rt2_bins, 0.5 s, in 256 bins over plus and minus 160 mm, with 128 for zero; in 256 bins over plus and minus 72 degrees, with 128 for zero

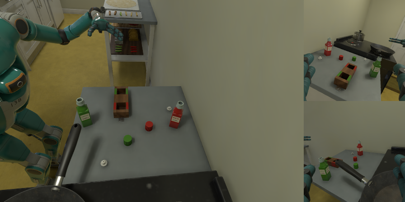R 352 -412 230, 77 64 -7, 64 -77 -6, 126, tips 0 -75 146, 12 74 147, -12 74 147. L 474 260 229, 40 -91 -7, -89 -41 20, 126, tips 0 75 145, 12 -74 147, -12 -74 147. Base. Camera 661 -514 594, 6 70 -72, 100 0 9

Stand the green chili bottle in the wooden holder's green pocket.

0 128 128 144 128 128 128 0 128 128 128 128 128 128 128 128 128 126 118 126 136 129 124 41 128 117 128 128 139 128 128 139 128 128 128 128
